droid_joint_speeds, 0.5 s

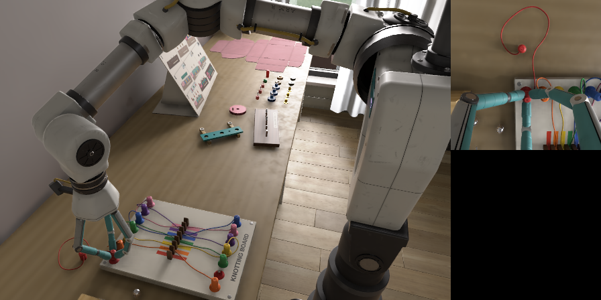R joints 105 -5 -122 74 -69 64 6, 498 165 41, 2 -2 -100, -43 -90 1, 7, tips 0 -8 198, 9 6 199, -9 6 199. Torso joints 335. Base. Camera 114 502 645, 28 -76 -59, -93 -36 1

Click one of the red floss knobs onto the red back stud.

[0.01, 0.00, 0.01, -0.01, 0.01, 0.02, -0.01, 0.84, 0.000, 0.000, 0.000, 0.000, 0.000, 0.000, 0.000, 0.000, 0.000, -0.001, 0.000, 0.000, 0.000]
